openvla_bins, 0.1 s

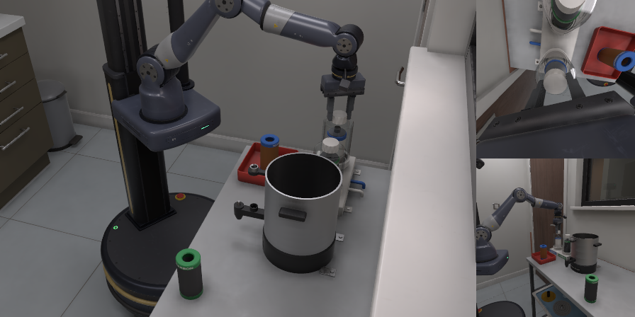R 287 -123 1443, 1 82 58, -99 9 -10, 43. Base. Camera 957, -1 -81 -59

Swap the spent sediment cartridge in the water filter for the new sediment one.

128 128 128 128 153 145 78 128 128 128
